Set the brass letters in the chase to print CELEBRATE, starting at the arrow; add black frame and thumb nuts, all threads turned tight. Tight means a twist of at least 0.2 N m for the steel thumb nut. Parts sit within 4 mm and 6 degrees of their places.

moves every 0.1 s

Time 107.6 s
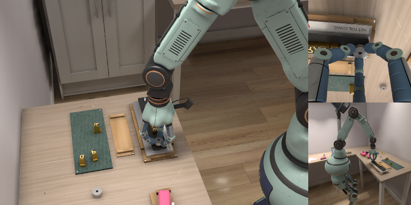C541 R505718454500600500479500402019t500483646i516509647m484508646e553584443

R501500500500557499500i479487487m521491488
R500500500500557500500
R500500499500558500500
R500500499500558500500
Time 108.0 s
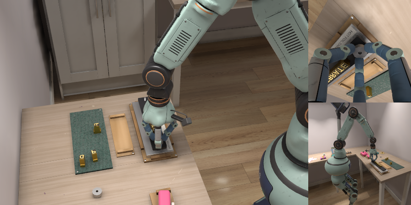C541 R505718454500600500407500463019t500482646i517508647m485508646e553584443

R500500499500558499500
R500500499500559499500
R500500499500557500500
R500500499501558500500
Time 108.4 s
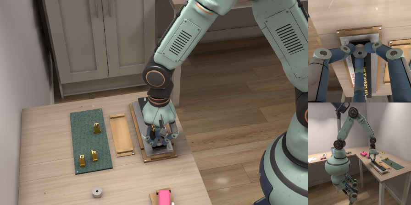C541 R506718454500600500412500548019t500483646i517508647m485508646e553584443

R499500500500559500500
R499500500500559500500
R499500500500558500500
R499500500500558500500
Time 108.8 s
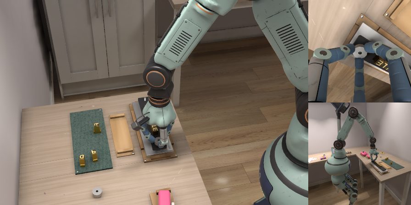C541 R506718454500600500483500598019t500482646i517508647m485508646e553584443

R499500500500558500500
R499500500500558500500
R499500501500558500500
R499500501500559500500
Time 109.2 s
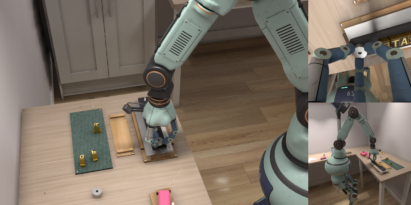C541 R506718453500600500565500576019t500482646i517508646m485508646e553584443

R499500501500558499500
R499500501500557499500
R500500501500547500500
R500500501501535500500
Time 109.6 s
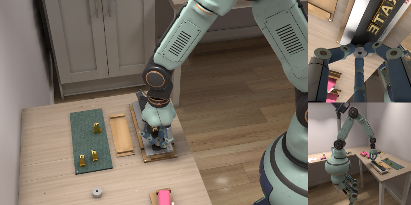C541 R505718453500600500600500510019t500482646i517508646m485508646e553584443

R500500501500520500500
R500500501500507500500
hold
hold
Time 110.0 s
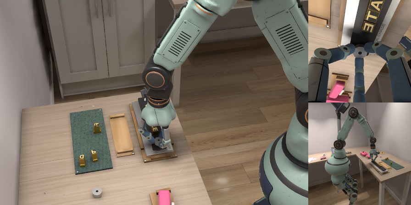C541 R505718453500600500600500497019t500482646i517508647m485508646e552584443

R500500502500498500500t500512494i484490491m515493492
R500500501500494500500t500504498i494497497m505498498
R500500501500484500500t500499500i501500500m499501500
R500500501500472500500t500497500i503501500m498502500
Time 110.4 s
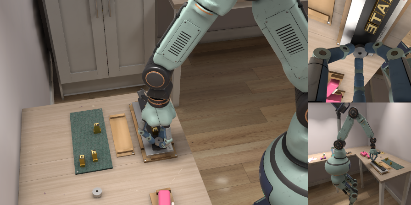C541 R505718454500600500599500515023t500481646i517509647m483508646e552584443

R500500501500459500500t500496500i504501500m498502500
R500500501500450501500
R500500500499447501500t500499500
R501500500500446500500
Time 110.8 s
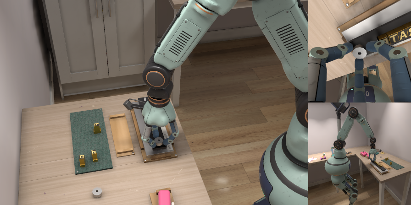C541 R505718454500600500562500578028t500478646i521510647m481510646e553584443

R500500500500447500500t500499500i501501500m499501500
R500500500500446500500t500499500
R500500500500446500500i500501500m498502500
R500500500500446500500t500499500i500501500
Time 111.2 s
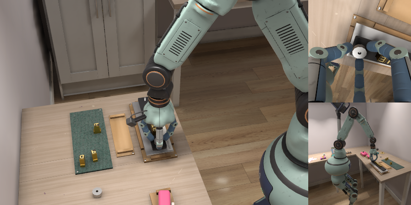C541 R505718454500600500496500600030t500477646i521511647m480511646e553584443

R500500500500446500500
R500500500499447500500
R500500500499446500500
R500500500500445500500
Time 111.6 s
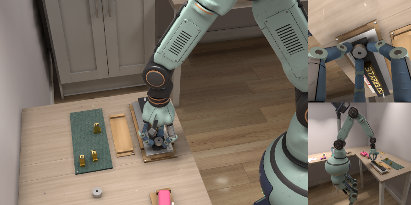C541 R505718454500600500418500557032t500476646i521511647m479512646e553584443

R500500500500446500500
R500500500500446500500t500500501
R500500500500446500500
R500500500500446500500
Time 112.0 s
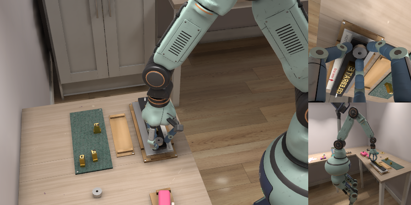C541 R505718454500600500401500489032t500476647i521511647m479512646e553584443

R500500500500446500500
R500500500500446500500
R500500500500446500500
R500500500499446500500
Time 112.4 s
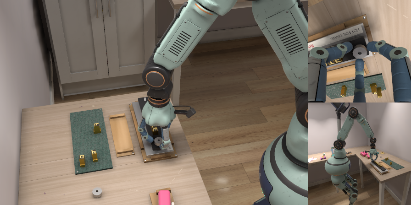C541 R505718454500600500449500414032t500476647i521511647m479512646e553584443

R500500500499446500500
R500500500500446500500
R500500500500446501500
R500500500500447501500
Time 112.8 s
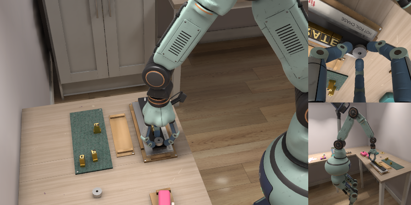C541 R505718454500600500529500404032t500476647i521511647m479512646e553584443

R500500500500446500500
R500500500500448500500
R500500500500456500500
R500500500500465500500
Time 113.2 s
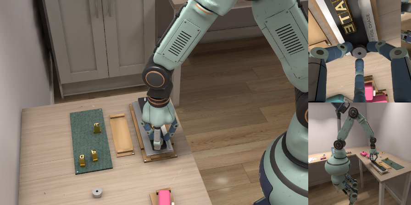C541 R505718454500600500582500442032t500476647i521511647m479512646e552584443

R500500500500481500500
R500500500500494500500
hold
hold
Rt500506500i495498500m503498501
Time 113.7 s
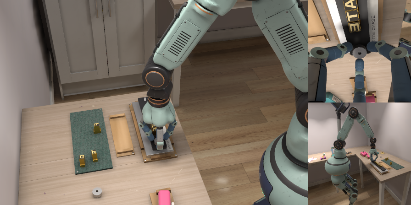C541 R505718454500600500590500457032t500476647i521511647m479512646e552584443

R500500500500501500500
R500500500500503500500t500506500i495498500m504498501
R500500500500506500500t500501500i495497500m505497500
R500500500500517500500i499500499m506497499
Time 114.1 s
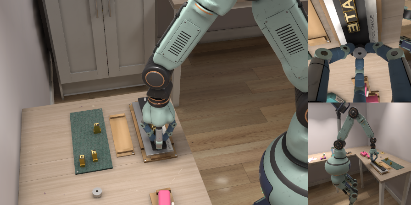C541 R505718454500600500587500450023t500481648i517510647m483510648e552584443

R500500500500530500500t500508497i492495496m509495496
R500500500500543500500t500515493i484491491m515490491
R500500501500553500500t500515493
R500500500500557500500t500516492i482490490m516488490
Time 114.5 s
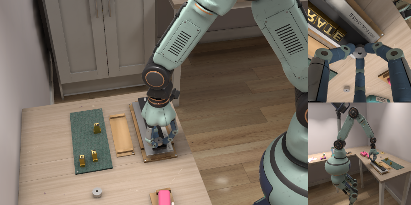C541 R505718454500600500535500406020t500482647i516509647m484510647e552584443

R500500500500557500500t500517491i480489488m518487488
R500500500500558499500t500518491i478488487m520486487
R500500500500559499500
R500499500500558500500
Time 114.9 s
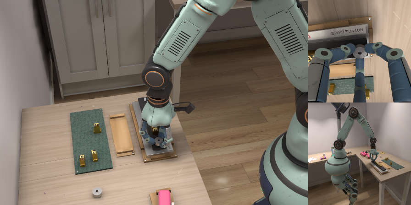C541 R505719454500600500450500413020t500483647i516509646m485509647e552584443

R500499500501558500500m519487487
R500500500500559500500
R500499500500558500500
R500499500500559500500
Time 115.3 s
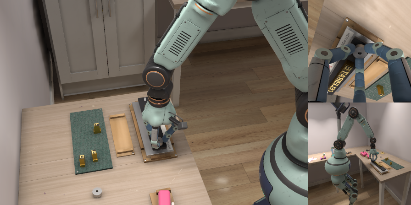C541 R505719454500600500404500473020t500483647i516509646m485509646e552584443

R500499499500559500500
R500499500500558500500
R499499500500558500500
R499499500500559500500
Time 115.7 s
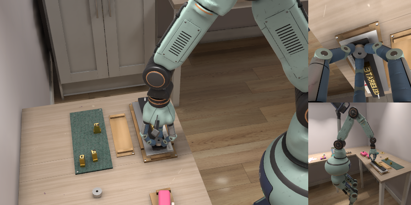C541 R505719454500600500426500567020t500482647i516509646m484509646e552584443

R499499500500558500500
R500499500500558500500
R500499500500558500500i480487487
R500499500500559500500
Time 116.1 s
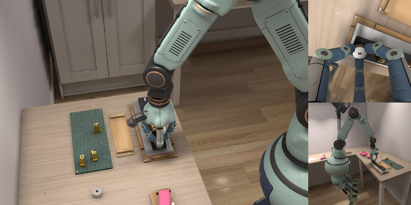C541 R505719454500600500504500600020t500482647i516509646m484509646e553584443

R499499500500559499500
R499499500500558499500
R500499500501558500500
R500499501501558500500
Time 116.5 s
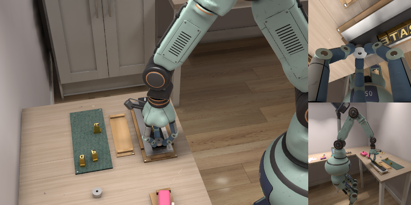C541 R505719453500600500581500559020t500483647i516509646m484509646e552584443

R500499501500556500500
R500499501500547500500
R500499501500536500500
R500499500500519500500
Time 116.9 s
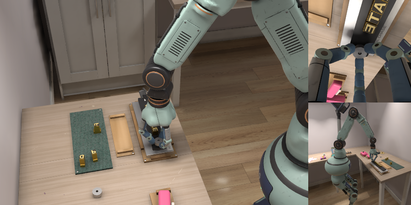C541 R505719454500600500600500500020t500483647i516509646m484509646e552584443

R500499500500506500500
hold
hold
R500499501500498500500t500509496i489493495m510493495
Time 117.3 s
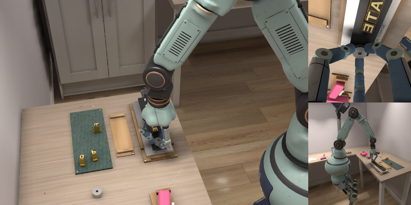C541 R505719454500600500600500498020t500483647i516509646m484509646e552584443

R500499501500495500500t500501500i499500500m501500500
R500499500500485500500t500498500i502501500m498501500
R500500500500472500500t500496500i504502500m497502500
R500500500500458500500t500494499i505501499m496502499
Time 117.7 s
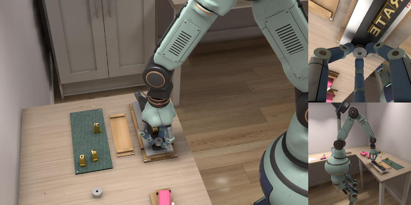C541 R505719454500600500595500530026t500479647i518511647m481510647e552584443

R500500500500447500500i505501499m497502499
R500500500500443500500t500497500i502501500m498501500
R500500500500442500500m500501500
R500500500500442500500t500501500
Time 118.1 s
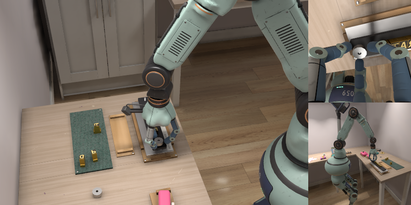C541 R505718454500600500539500592033t500475647i521512646m479512646e552584443

R500500500500441500500t500501500
R500500500499442500500
R500500500499442500500
R500500500500441500500
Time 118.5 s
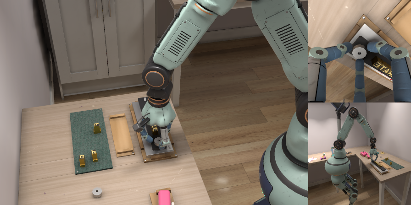C541 R505718454500600500453500588032t500476647i521512646m479512646e552584443

R500500500500443500500
R500500500500442500500
R500500500500442500500
R500500500499442500500
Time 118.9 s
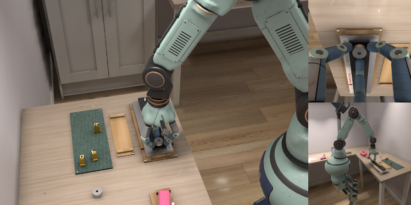C541 R505718454500600500402500519032t500476647i521512646m479512646e552584443

R500500500499442500500
R500500500500442500500
R500500500500442501500
R500500500500442500500
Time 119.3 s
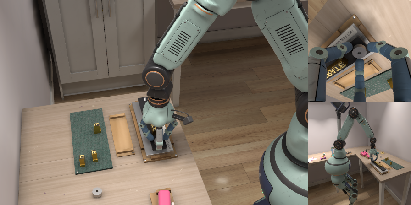C541 R505718454500600500416500445032t500476647i521512646m479512646e552584443

R500500500500442500500
R500500500500443500500
R500500500500442500500
R500500500500441500500
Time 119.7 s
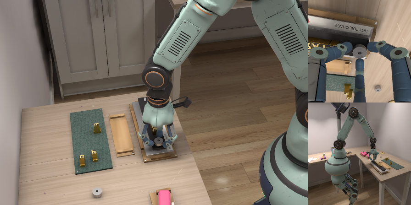C541 R505718454500600500489500401032t500476647i521512646m479512646e552584443

R500500500500441500500
R500500500500441500500
R500500500499443500500
R500500500499453500500
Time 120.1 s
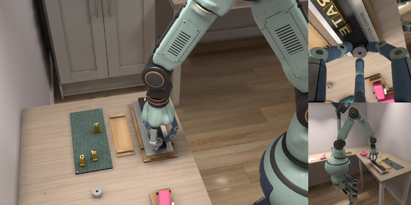C541 R505719454501600500576500435032t500476647i521512646m479512646e552584443

R500500500500464501500
R501500500500480501500
hold
hold
